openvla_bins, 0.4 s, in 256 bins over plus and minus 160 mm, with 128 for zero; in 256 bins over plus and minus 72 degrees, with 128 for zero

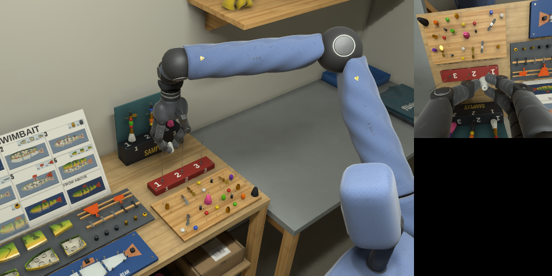R -117 19 1433, -5 81 59, -87 25 -42, 7, tips 0 -16 176, 15 13 178, -15 14 178. Base. Camera 1937, 5 -81 -59

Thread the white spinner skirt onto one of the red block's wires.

112 128 129 128 130 130 0 128 128 128 128 128 128 128 128 128 128 128 128
